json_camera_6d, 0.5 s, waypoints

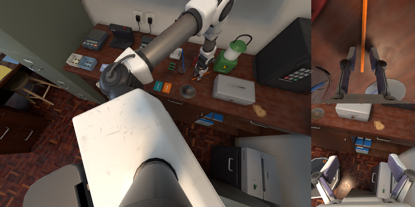R 554 260 311, 11 -49 86, 99 5 -10, 96. L 333 -214 820, 16 29 94, 44 83 -33, 28. Camera 707, 0 -36 -93
{"right": {"position": [0.554, 0.260, 0.311], "rotation": [-0.003, -0.871, -0.492, 0.993, 0.053, -0.101], "gripper": 0.096}, "left": {"position": [0.333, -0.214, 0.820], "rotation": [0.882, -0.472, -0.005, 0.444, 0.834, -0.327], "gripper": 0.028}}

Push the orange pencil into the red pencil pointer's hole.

{"right": {"position": [0.554, 0.261, 0.311], "rotation": [-0.004, -0.871, -0.492, 0.993, 0.053, -0.102], "gripper": 0.096}, "left": {"position": [0.334, -0.214, 0.822], "rotation": [0.882, -0.471, -0.006, 0.444, 0.835, -0.326], "gripper": 0.000}}
